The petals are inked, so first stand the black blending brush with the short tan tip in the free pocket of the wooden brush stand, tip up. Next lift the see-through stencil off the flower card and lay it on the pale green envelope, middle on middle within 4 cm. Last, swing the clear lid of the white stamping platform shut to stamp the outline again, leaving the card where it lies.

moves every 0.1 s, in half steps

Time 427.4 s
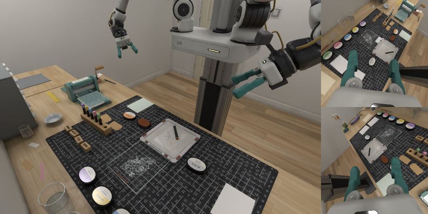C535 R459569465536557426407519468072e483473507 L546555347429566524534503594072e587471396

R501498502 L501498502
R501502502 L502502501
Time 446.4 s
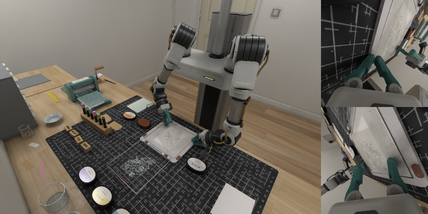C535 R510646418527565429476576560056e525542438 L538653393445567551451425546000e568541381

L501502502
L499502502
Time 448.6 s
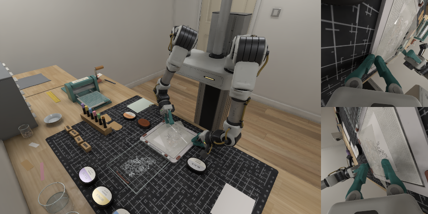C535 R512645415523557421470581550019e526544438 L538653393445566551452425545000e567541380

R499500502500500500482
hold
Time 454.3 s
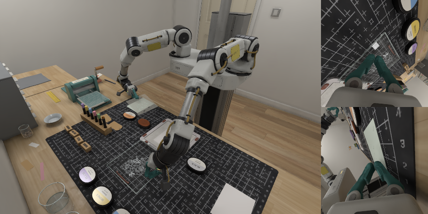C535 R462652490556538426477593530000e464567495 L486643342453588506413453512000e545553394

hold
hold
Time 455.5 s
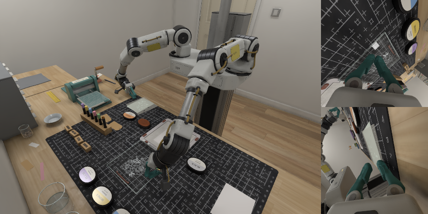C535 R458651496556537426477593530012e464569501 L486643342453588506413453512000e545553394

R493474511e496482509
Re498490506
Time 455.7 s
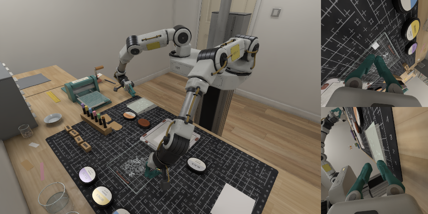C535 R456647498556538426477593530012e464566502 L486643342453588506413453512000e545553394

hold
hold
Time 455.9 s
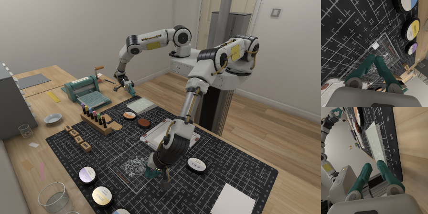C535 R456647498556538426477593530012e463566502 L486643342453588506413453512000e545553394

hold
R498464506e494468507 L494512500500500500540
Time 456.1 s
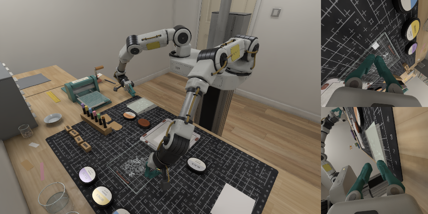C535 R456647498556537426477593530012e463566502 L486644342453588506413453512000e545553394

R495430511e494432509 L488526499500500500540
R492410514e495418511 L485532500500500500540
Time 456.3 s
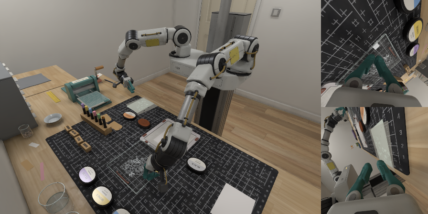C535 R455639500555538426477593530012e463560503 L484647342454588507412453512000e545558394

R492414514e499428512 L490524499500500500540
R496444509 L494514500499500502540
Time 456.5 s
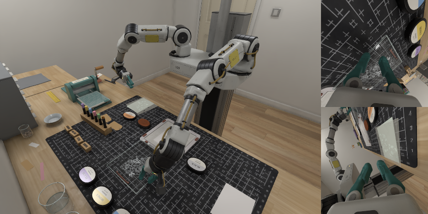C535 R454632501555538426477592530012e463552504 L483649342454589507412454512021e546563394

R501476504 L500504500499500502529
hold
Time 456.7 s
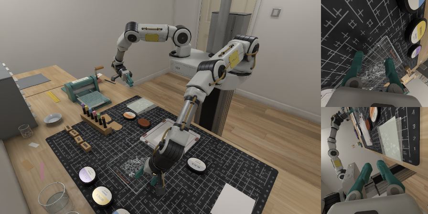C535 R454629501556538426477593530012e463550504 L482650342454588507413453512050e546564394

hold
hold
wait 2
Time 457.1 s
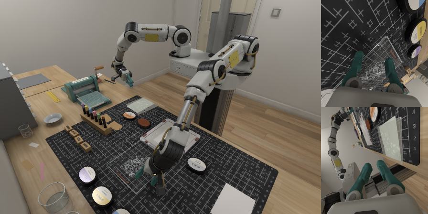C535 R454629501556538426477593530012e463550504 L483650342453588507413453512050e546564394

L504506501
L504514501
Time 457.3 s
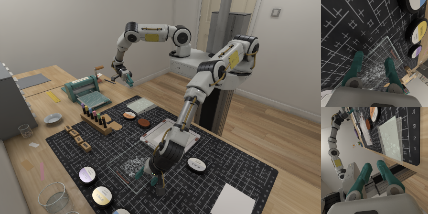C535 R454629501556537426477593530012e463550504 L483650342453588507413453512050e546565394

L504514501
L502508501
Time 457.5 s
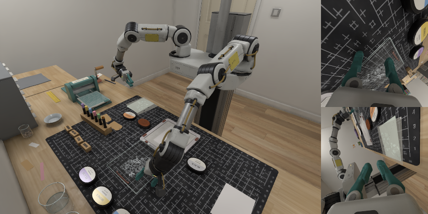C535 R454629501556538426477593530012e463550504 L483652342454588507413453512050e547567394

L497502505
L494500507499498502500
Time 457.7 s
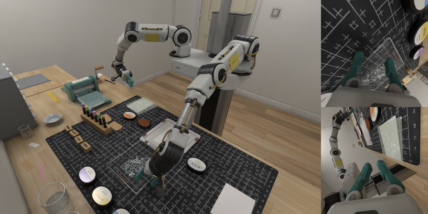C535 R454629501556538426477593530012e463550504 L483652342454588507412453512051e547568394

L496496509502500517500
L500490506504500532500
